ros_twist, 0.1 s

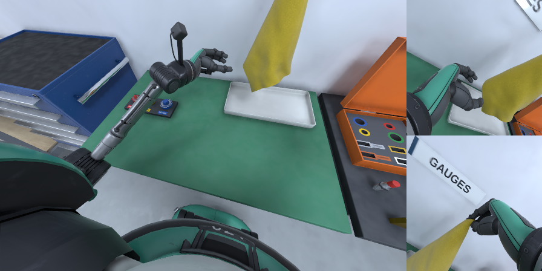R 638 -69 481, 56 9 -82, 81 12 57, 0, tips 16 49 122, 29 52 126, 5 37 119, -10 43 56, -22 42 51. L 584 81 220, 41 -87 -29, -90 -43 0, 51, tips 15 -14 124, 23 -80 126, 6 -79 125, -10 -40 66, -21 -39 60. Base. Head 16 49. Camera 135 22 466, 52 18 -83, 27 -96 -4

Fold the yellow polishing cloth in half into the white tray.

right_twist: {linear: {x: 0.000, y: 0.000, z: 0.000}, angular: {x: 0.00, y: 0.00, z: 0.00}}
right_gripper: {position: 0.000}
right_thumb: {thumb_x: 0.000, thumb_y: 0.000, thumb_z: 0.000}
right_index: {index_x: 0.000, index_y: 0.000, index_z: 0.000}
right_middle: {middle_x: 0.000, middle_y: 0.000, middle_z: 0.000}
right_ring: {ring_x: 0.000, ring_y: 0.000, ring_z: 0.000}
right_little: {little_x: 0.000, little_y: 0.000, little_z: 0.000}
left_twist: {linear: {x: 0.000, y: 0.000, z: 0.000}, angular: {x: 0.00, y: 0.00, z: 0.00}}
left_gripper: {position: 0.051}
left_thumb: {thumb_x: 0.000, thumb_y: 0.000, thumb_z: 0.000}
left_index: {index_x: 0.000, index_y: 0.000, index_z: 0.000}
left_middle: {middle_x: 0.000, middle_y: 0.000, middle_z: 0.000}
left_ring: {ring_x: 0.000, ring_y: 0.000, ring_z: 0.000}
left_little: {little_x: 0.000, little_y: 0.000, little_z: 0.000}
cmd_vel: {linear: {x: 0.000, y: 0.000}, angular: {z: 0.00}}
head: {pan: 0.00, tilt: 0.00}
